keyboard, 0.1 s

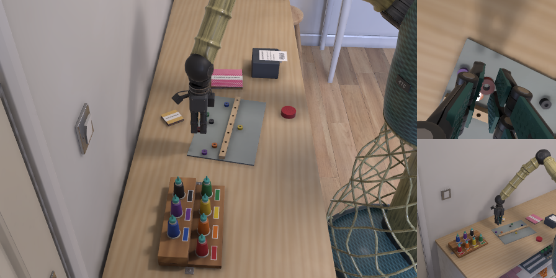R -29 983 1168, -1 100 0, 5 0 100, 16. Base. Camera 1080, 0 67 75, 100 0 0

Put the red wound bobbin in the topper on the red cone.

> d1 r6 s23 x3
